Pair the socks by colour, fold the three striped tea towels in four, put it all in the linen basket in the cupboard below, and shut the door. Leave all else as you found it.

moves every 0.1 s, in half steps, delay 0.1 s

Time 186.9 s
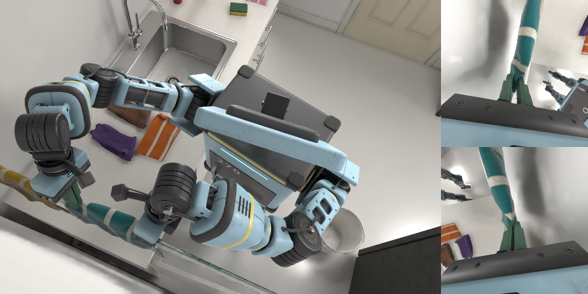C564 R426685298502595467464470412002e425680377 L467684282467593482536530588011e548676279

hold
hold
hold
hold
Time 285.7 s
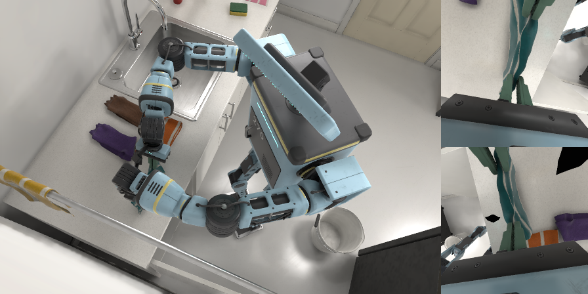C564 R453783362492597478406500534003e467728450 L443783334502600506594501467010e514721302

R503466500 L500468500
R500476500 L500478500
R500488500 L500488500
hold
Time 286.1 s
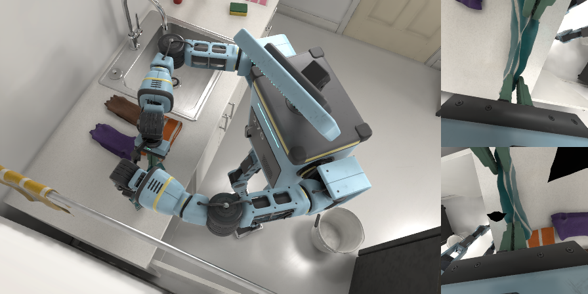C564 R453777362492597479406500534003e467726450 L443777334502600506594500467010e514719302

hold
hold
hold
hold
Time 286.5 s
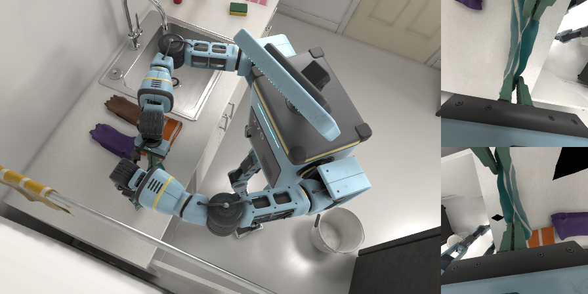C564 R453777362492597479406500534003e467726450 L443777334502600506594500467010e514719302

R499500498
hold
hold
hold
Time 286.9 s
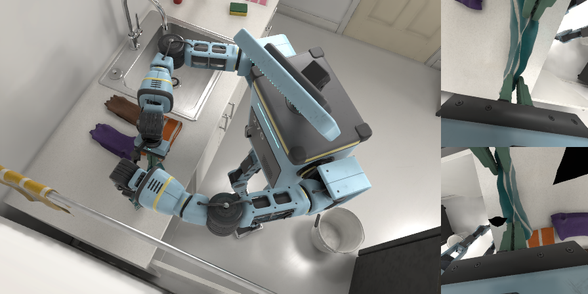C564 R453777362492597479406500534003e467726450 L443777334502600506594500467010e514719302

hold
hold
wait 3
B500500497
B498499486
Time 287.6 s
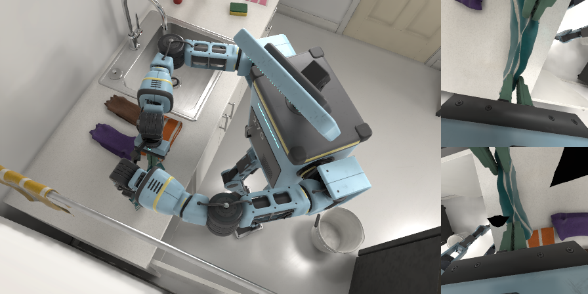C564 R453777362492597479406500534003e467726450 L443777334502600506594500466010e514719302

B495498470
L500500503 B493498454
B492498443
B491497435
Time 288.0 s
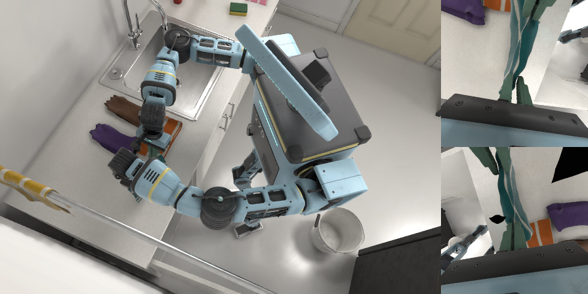C564 R453777376490597480410500543003e479726465 L440777349503600506590500457010e506719312

R500500500 B490497432
B490497435
B491497441
B493498452
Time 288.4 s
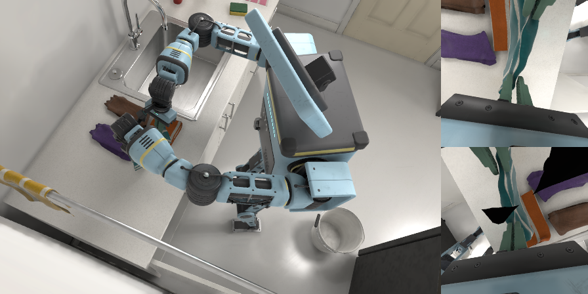C564 R458777403486597482420500560003e500726484 L440778379504600505580500440010e497719329

B495499466
B498499483
hold
hold
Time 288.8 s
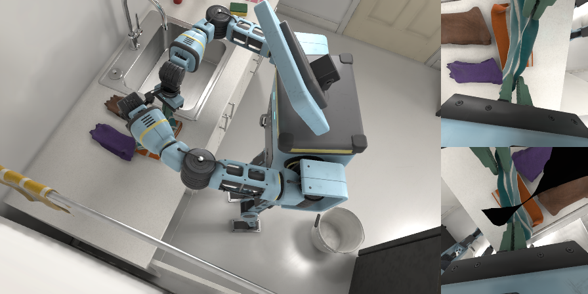C564 R461777414485597483426500567003e508726490 L442777392504600505574500433010e494719335

hold
hold
hold
hold
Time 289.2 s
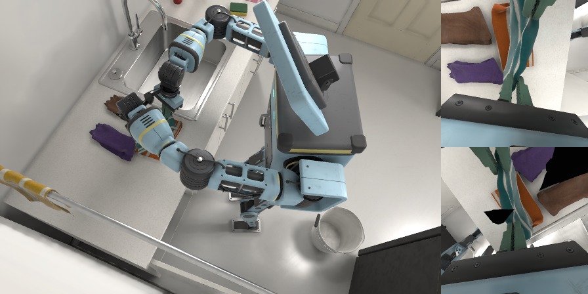C564 R461777414485597483426500567003e508726490 L441778391504600505574500433010e494719335

hold
hold
hold
hold
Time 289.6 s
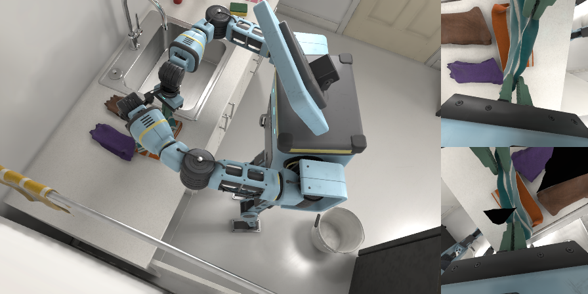C564 R461777414485597483426500567003e508726490 L441778391504600505574500433010e494719335

hold
hold
hold
R503498500 L503498500
R514492499500496503500 L519490495501496502500
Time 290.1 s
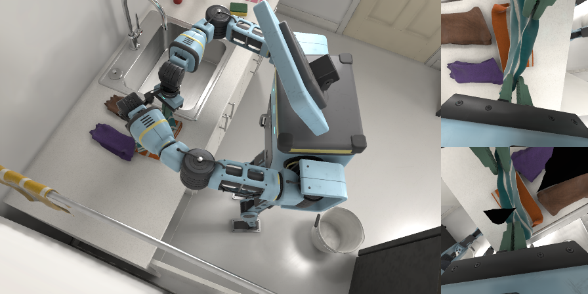C564 R461777414485597483426500567003e508726490 L441778392504600505574500433010e494719335

R530490496502494506500 L539490488502494506500
R549496493504490505500 L561494483504490505500
R560502492504488505500 L577500480505488503500
R563504492504488505500 L579502479505488503500e510478424
